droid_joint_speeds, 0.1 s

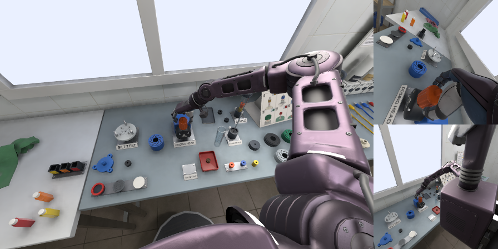R joints 101 47 -127 98 112 -25 -26, 507 -133 134, 0 0 -100, 49 87 0, 48, tips 13 9 104, 20 69 105, 5 70 105, -9 34 56, -18 33 50. Torso joints 765. Base. Head -18 52. Camera 123 -26 619, 59 -19 -79, -31 -95 0

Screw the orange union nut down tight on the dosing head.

[-0.61, -0.25, 0.85, -0.96, 1.07, -1.44, -2.49, 0.39, 0.000, 0.000, 0.000, 0.000, 0.000, 0.000, 0.000, 0.000, 0.000, 0.000, 0.000, 0.000, 0.000, 0.000, 0.000, 0.016, 0.000, 0.000, 0.00, 0.00, 0.00]
